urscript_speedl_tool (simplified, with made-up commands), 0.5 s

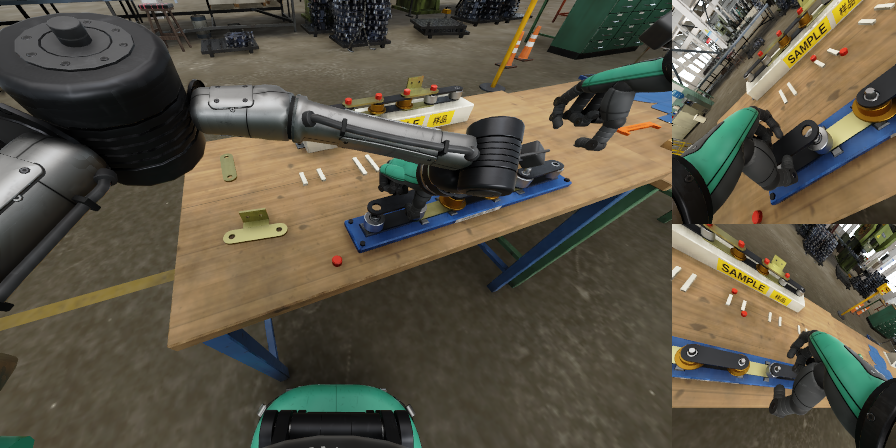R 411 213 376, 0 100 1, 0 -1 100, 29, tips 16 16 107, 16 78 108, 6 43 74, -10 40 66, -21 39 59. L 128 316 319, -6 99 10, 29 11 -95, 18, tips 17 -24 107, 17 -68 108, 6 -45 63, -10 -43 56, -22 -42 51. Base. Head 0 40. Camera 391, 0 77 64, 100 0 0

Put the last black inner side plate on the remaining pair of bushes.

right: speedl(in_tool([0.000, 0.000, 0.000, 0.00, 0.00, 0.00]), a=5)
right: rq_move(176)
right: set_thumb([0.000, 0.000, 0.000])
right: set_index([0.000, 0.000, 0.000])
right: set_middle([0.000, 0.000, 0.000])
right: set_ring([0.000, 0.000, 0.000])
right: set_little([0.000, 0.000, 0.000])
left: speedl(in_tool([-0.001, 0.002, 0.034, 0.04, -0.01, 0.00]), a=5)
left: rq_move(248)
left: set_thumb([0.000, 0.000, 0.000])
left: set_index([0.000, 0.000, 0.000])
left: set_middle([0.000, 0.000, 0.000])
left: set_ring([0.000, 0.000, 0.000])
left: set_little([0.000, 0.000, 0.000])
set_base([0.000, 0.000, 0.000])
set_head([0.00, 0.00])
